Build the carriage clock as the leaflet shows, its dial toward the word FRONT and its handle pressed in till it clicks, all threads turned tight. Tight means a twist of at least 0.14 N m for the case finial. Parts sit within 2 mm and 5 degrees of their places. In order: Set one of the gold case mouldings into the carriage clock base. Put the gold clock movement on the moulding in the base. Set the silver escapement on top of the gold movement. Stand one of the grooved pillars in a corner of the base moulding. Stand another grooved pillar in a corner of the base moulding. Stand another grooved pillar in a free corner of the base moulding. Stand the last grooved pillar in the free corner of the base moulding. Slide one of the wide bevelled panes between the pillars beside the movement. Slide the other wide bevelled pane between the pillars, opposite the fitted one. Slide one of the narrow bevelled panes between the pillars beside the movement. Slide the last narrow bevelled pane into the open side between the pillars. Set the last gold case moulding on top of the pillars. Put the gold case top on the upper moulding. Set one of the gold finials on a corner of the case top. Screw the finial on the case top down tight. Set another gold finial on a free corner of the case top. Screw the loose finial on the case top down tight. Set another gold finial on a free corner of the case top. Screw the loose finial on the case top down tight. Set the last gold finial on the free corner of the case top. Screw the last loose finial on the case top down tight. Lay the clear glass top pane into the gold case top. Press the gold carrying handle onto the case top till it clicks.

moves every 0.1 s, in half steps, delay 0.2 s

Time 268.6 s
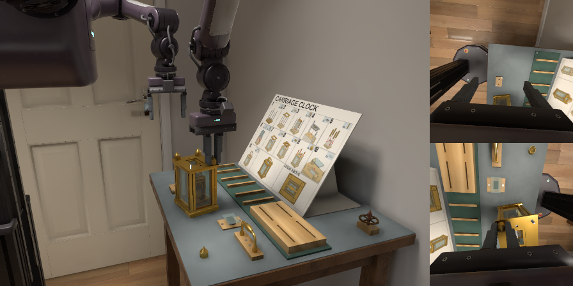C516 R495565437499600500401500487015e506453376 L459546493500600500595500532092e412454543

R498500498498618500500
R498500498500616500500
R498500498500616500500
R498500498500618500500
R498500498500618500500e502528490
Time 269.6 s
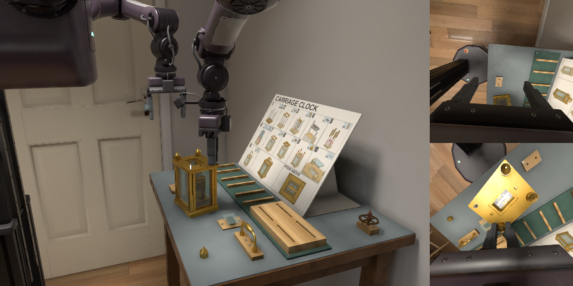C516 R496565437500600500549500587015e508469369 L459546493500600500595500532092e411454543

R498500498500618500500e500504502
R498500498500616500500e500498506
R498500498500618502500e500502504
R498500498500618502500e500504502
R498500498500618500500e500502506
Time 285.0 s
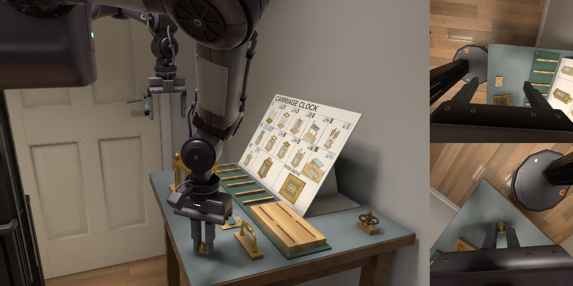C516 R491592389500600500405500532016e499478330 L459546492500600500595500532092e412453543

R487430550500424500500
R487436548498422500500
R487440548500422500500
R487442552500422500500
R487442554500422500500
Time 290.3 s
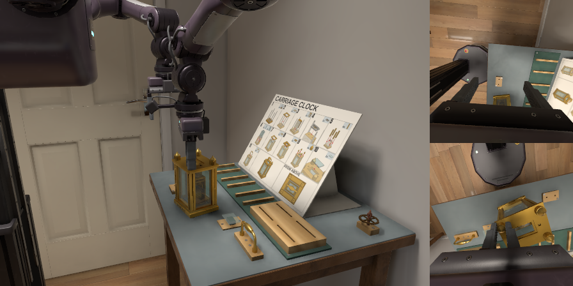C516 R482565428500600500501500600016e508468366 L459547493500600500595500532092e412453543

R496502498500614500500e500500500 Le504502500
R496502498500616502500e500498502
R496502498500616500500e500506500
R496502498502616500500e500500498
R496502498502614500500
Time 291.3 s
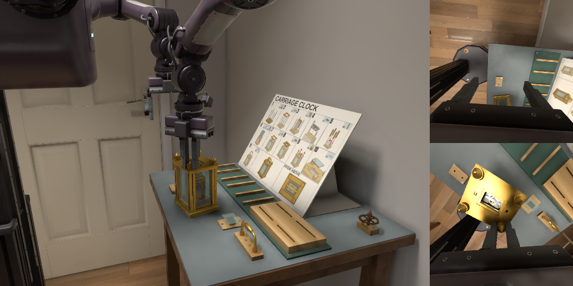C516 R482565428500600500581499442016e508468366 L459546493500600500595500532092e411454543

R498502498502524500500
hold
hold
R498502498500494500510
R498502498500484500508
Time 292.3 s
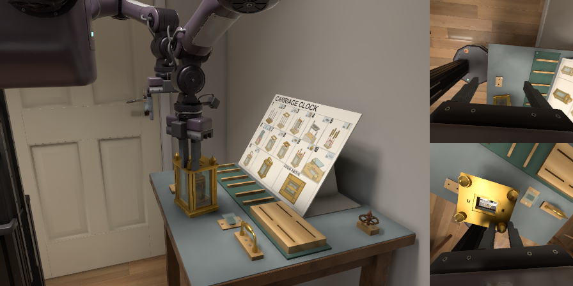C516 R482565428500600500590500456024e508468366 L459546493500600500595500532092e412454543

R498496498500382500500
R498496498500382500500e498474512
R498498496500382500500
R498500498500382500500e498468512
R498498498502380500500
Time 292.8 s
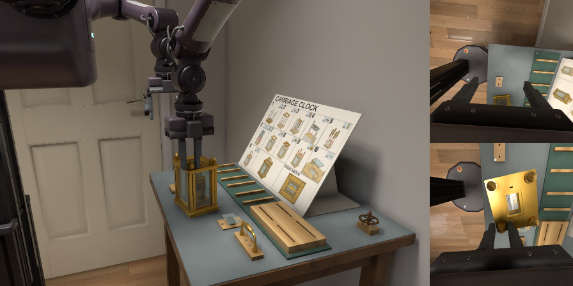C516 R482565428500600500579500561024e508460369 L459546493500600500595500532092e411454543

R500498498500380500500
R498498496500382500500e494468516
R498498498500382500500
R498498498502382500500
R498498498502382500500e490468518
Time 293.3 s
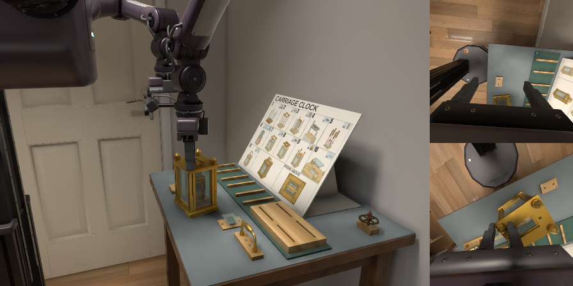C516 R482565428500600500479500598024e506452374 L459546493500600500595500532092e412454543

R500498496500382500500
R500498498500382500500
R498500498502382500500e485470522
R498498498502382500500
R498498496500382500500e490480516
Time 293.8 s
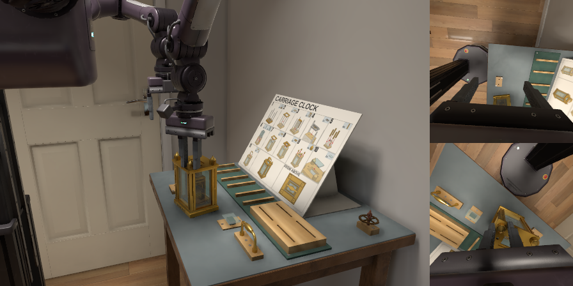C516 R482565428500600500401500513024e503443379 L459547493500600500595500532092e412454543

R498498496500382500500e494490510
R498498498500382500500e500502500
R500500498500382500500e500500500
R500500498502382500500e502502498
R498498498502382500500
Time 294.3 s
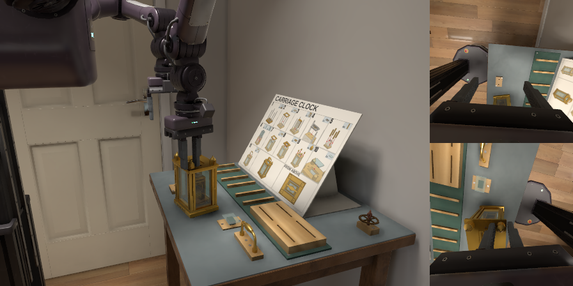C516 R482565428500600500436500423024e501440382 L459547493500600500595500532092e412454543

R498498496500390500500
R498498498500430500500
R498498498500476500500
hold
hold
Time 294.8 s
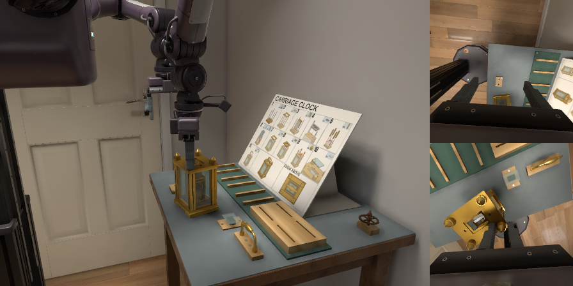C516 R482564429500600500507500400024e499436384 L459546493500600500595500532092e412454543

R500500498500506500476
R498500498500516500500
R498498498500538500500
R498498498500560500500
R498500498500586500500
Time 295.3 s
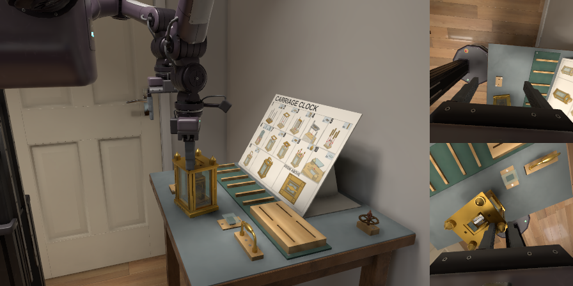C516 R482564428500600500492500400023e500438383 L459546493500600500595500532092e412454543

R498500498500606500500
R498500498500612500500
R498500498500614500500
R498500496500614500500e510528482
R498500496500614500500
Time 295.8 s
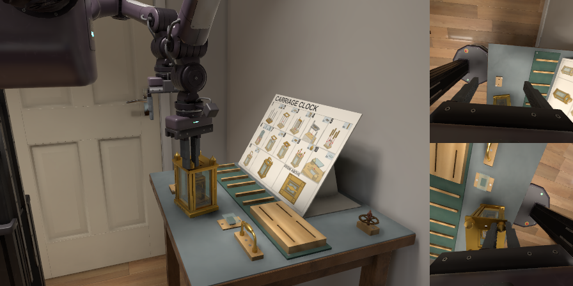C516 R482564429500600500414500449016e504446377 L459546493500600500595500532092e412454543

R498500496500616500500
R498500496500616500500
R498500496500614500500
R496500496500614500500e506530486
R496500498500614500500
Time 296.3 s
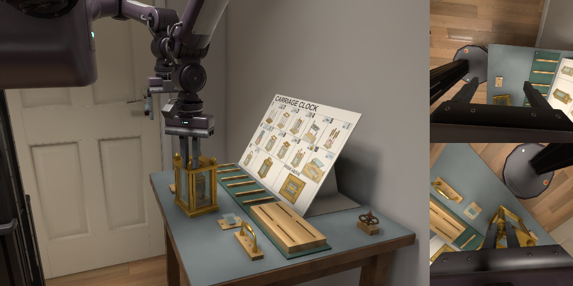C516 R482564429500600500415500553016e507454372 L459546493500600500595500532092e411454543

R496500498500616500500
R496500498500616500500e504526488
R496500498500614502500
R496500498500614502500
R496500498500614500500e502526490 Le506500498
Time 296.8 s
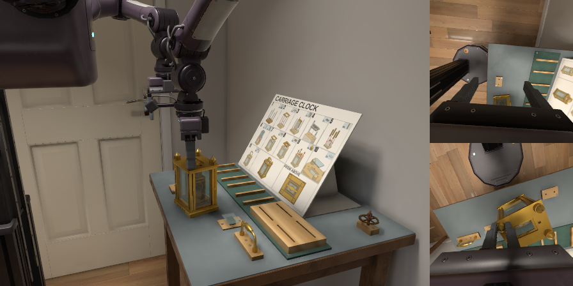C516 R482564428500600500518500598016e508462368 L459546493500600500595500532092e411454543

R496500498500614500500
R496500498500616500500
R496500498500614500500e500504498 Le502500500
R496500498500614500500e502492502
R498500498500616500500e500504500
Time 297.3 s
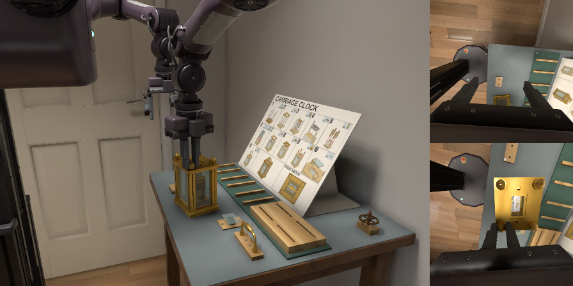C516 R482564428500600500592500540016e508467366 L459546493500600500595500532092e411454544

R498500498500616500500e502500498
R498500498502614500500e500500498
R498500498502606500500
R498500498500566500500
R498500498500524500500
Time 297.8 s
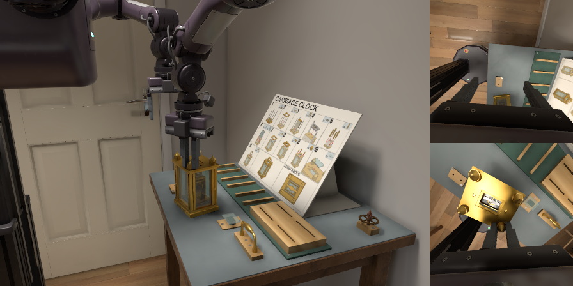C516 R482564428500600500579500439016e508468366 L459546493500600500595500532092e411454543

hold
hold
R498500498500494500510
R498500498500484500508
R498500498500462500500
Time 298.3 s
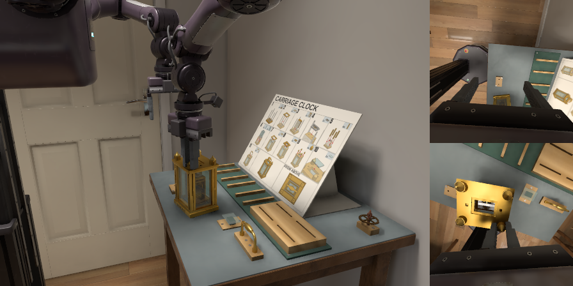C516 R482564428500600500574500433016e508469366 L459546493500600500595500532092e411454543

R498500498500438500500e502482504
R498498498500412500500
R498498498500392500500
R498498498500384500500e500474508
R498500496500384500500
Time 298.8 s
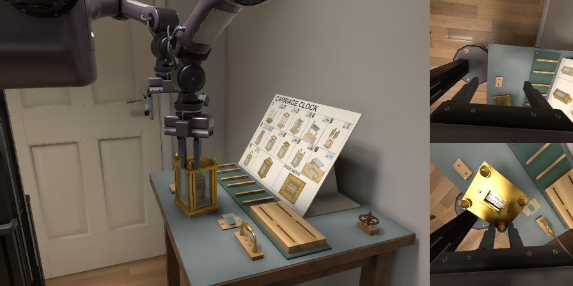C516 R482564429500600500600500492024e508465367 L459546493500600500595500532092e411454543

R500498498500382500500e498470512
R500498498502382500500
R498500498500382500500e496468516
R498500496500382500500
R498498498500382500500
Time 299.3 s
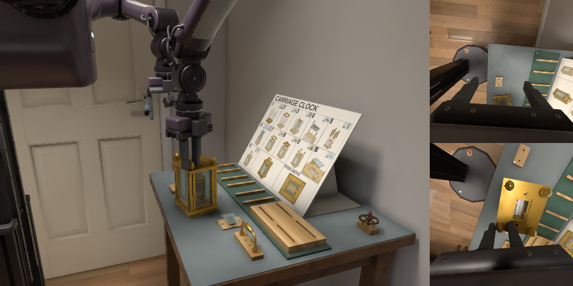C516 R482565428500600500551500586024e507457371 L459546493500600500595500532092e411454543

R498498498502382500500e492468518
R498498498502382500500
R498498496500382500500
R498500496500382500500
R500500498500384500500e487468522
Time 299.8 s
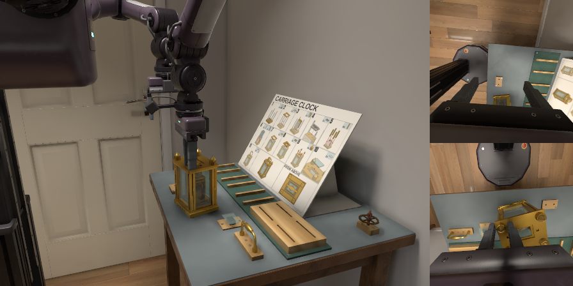C516 R482564428500600500445500583024e505449375 L459546493500600500595500532092e412454543

R500498498500384500500
R498498498502382500500
R498500496502382500500
R498500496500382500500e494488512
R498498498500382500500e498496506
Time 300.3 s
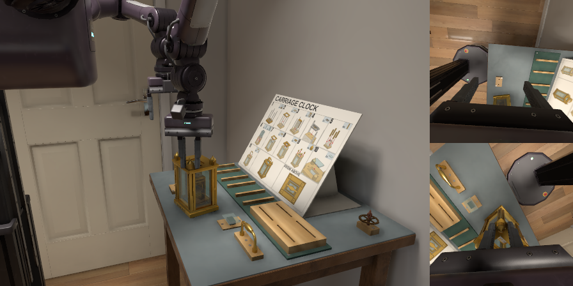C516 R482565428500600500401500487024e502441381 L459546493500600500595500532092e411454543

R500498498500382500500e498496504
R500498498500382500500e502502498
R498500498500382500500
R498500498502382500500
R498498496500390500500
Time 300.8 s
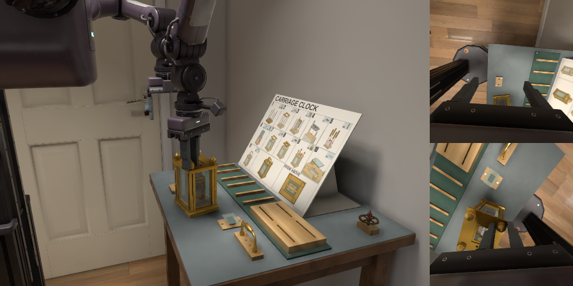C516 R482565429500600500468500405024e501439382 L459546493500600500595500532092e412454543

R498498496500432500500
hold
hold
R500500498500500500500
hold
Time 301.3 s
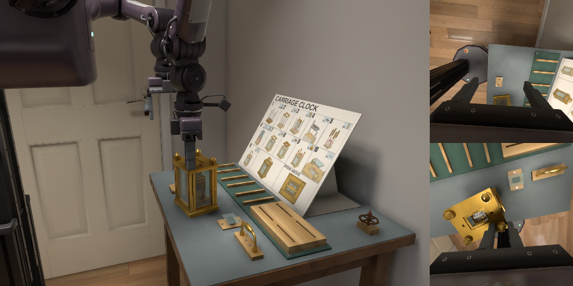C516 R482564428500600500520500402024e498436385 L459546493500600500595500532092e412454543

R498498498500502500476
R498498498500506500500
R498498498500514500500
R498500496500536500500
R498500498502562500500
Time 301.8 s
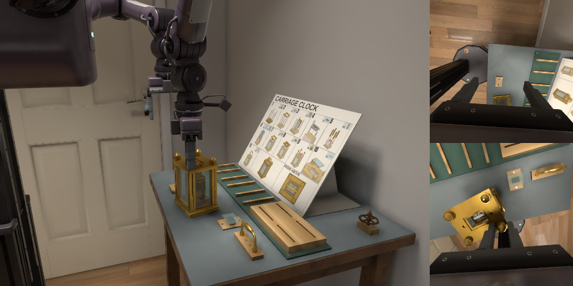C516 R482564428500600500515500401017e499436385 L459546493500600500595500532092e412454543

R498500498500588500500
R498500498500608500500
R498500498500616500500
R498500496500618500500
R498500496500616500500
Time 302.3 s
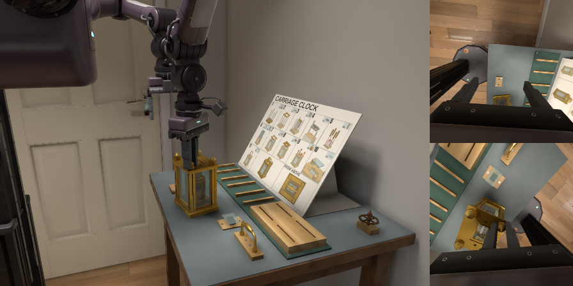C516 R482564429500600500435500424016e503443379 L459546493500600500595500532092e412454543

R498500496500616500500
R498500496500618500500e508528484
R498500496500618500500
R498500496500618500500
R496500496500618500500
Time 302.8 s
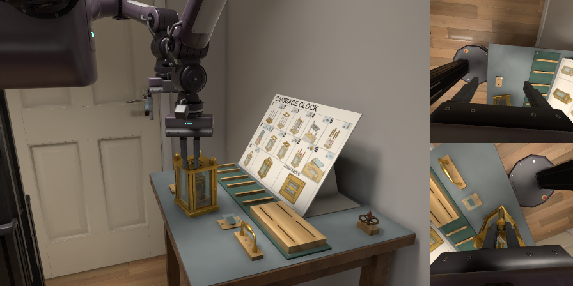C516 R482565429500600500403500524016e506452373 L459547493500600500595500532092e411454543

R496500496500616500500
R496500496500618500500e504526490
R496500496500618500500
R496500498500616500500
R496500498500616502500
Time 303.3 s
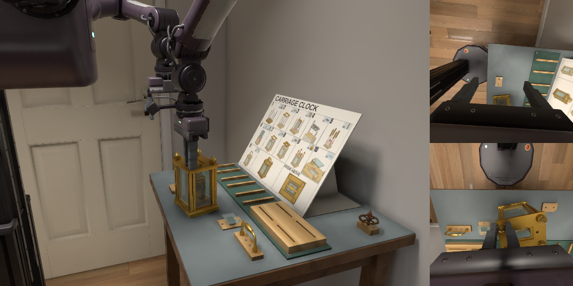C516 R482565428500600500490500599016e508460369 L459546493500600500595500532092e411454543

R496500498500618502500e502526490 Le502500500
R496500498500618500500
R496500498500618500500
R496500498500618502500e500508498
R496500498500618502500e500496502
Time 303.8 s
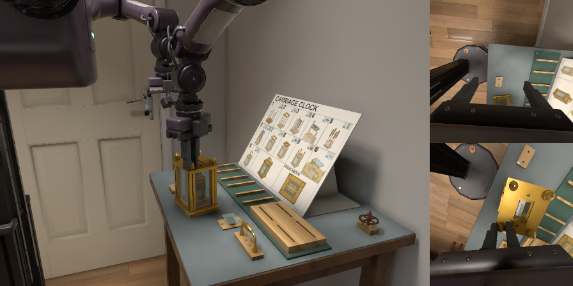C516 R482565428500600500578500562016e508468366 L459546493500600500595500532092e411454543

R496500498500618500500e500506500
R498500498500618500500e500500502
R498500498500618500500e500500502
R498500498500610500500
R498500498500568500500
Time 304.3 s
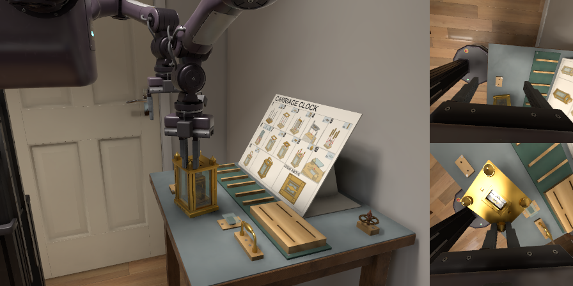C516 R482565428500600500590500457016e508468366 L459546493500600500595500532092e412454543

R498500498500524500500
hold
hold
R498500498500494500510
R498500498500484500508
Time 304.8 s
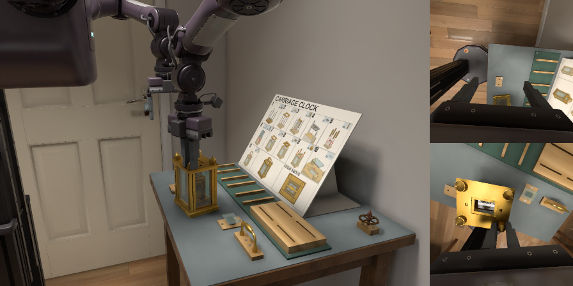C516 R482565428500600500573500432016e508470365 L459546493500600500595500532092e412454543

R498500498500462500500
R498500498500438500500e500484508
R500498498502412500500
R498498498502392500500
R498498498500386500500e500474510
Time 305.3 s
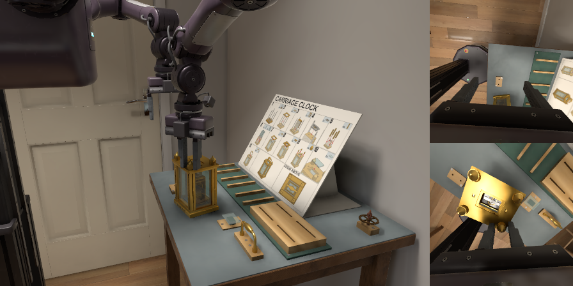C516 R482565428500600500598500482024e508467366 L459546493500600500595500532092e412454543

R498498498500384500500
R498498498500382500500e498470514
R498498498500382500500
R498500496500382500500e496468516
R500500496502382500500
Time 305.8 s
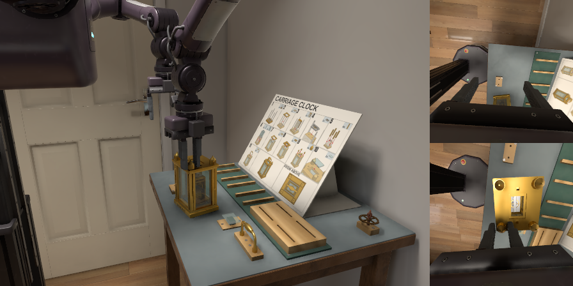C516 R482565429500600500569501573024e508459370 L459546493500600500595500532092e411454543

R500498498502382500500
R498498498502382500500e492468520
R498498498500382498500
R498498498500384498500
R498500498500384500500
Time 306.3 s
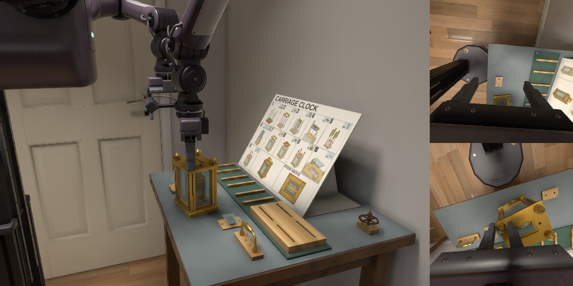C516 R482565428500600500464500593024e506450375 L459546493500600500595500532092e412454543

R500500498500382500500e490468518
R500498496500382500500
R498498496500382500500e485466522
R498498496500384500500
R498498498500384500500e494488508
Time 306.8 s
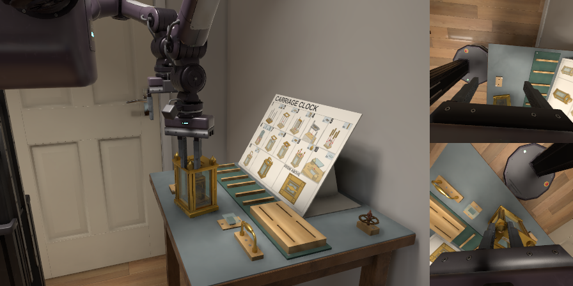C516 R482565428500600500400500498024e502442380 L459546493500600500595500532092e412454543

R498500498500382502500
R500500498500382502500e500500500
R500498498502382500500e502504496
R498500496502382500500e502502498
R498500496500382500500
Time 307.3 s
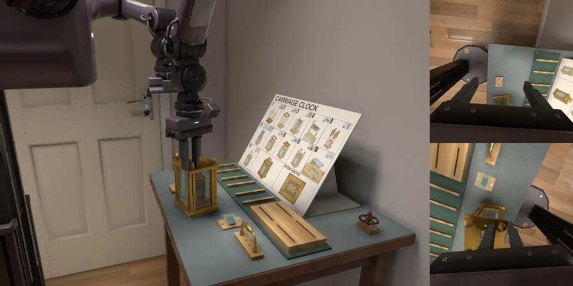C516 R482565429500600500447500415024e501440382 L459546493500600500595500532092e412454543

R498500498500390500500
R498498500500432500500
R498498498500476500500
hold
hold
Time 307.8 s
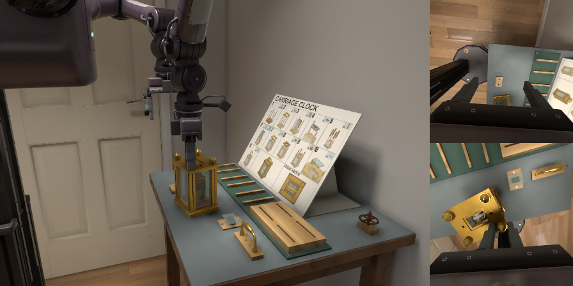C516 R482565429500600500520500402024e499436385 L459546493500600500595500532092e412454543

R500498496500508500476
R498498498500516500500
R498500500500538500500
R498500498500562500500
R498500498500588500500
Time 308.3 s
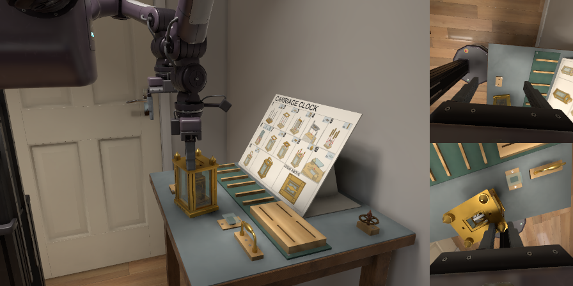C516 R482565428500600500505500400017e500438384 L459546493500600500595500532092e412454543

R498500498500606500500
R498500498500616500500
R498500496500618500500e515530476
R498500496500618500500
R498500496500618500500
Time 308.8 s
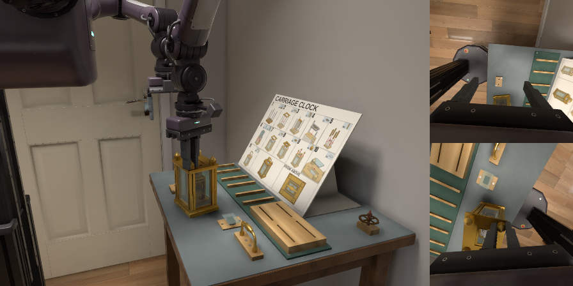C516 R482565429500600500414500449016e504445378 L459547493500600500595500532092e412454543

R498500496500618500500
R498500496500618500500e508530484
R498500496500618500500
R496500496500618500500
R496500496500618500500
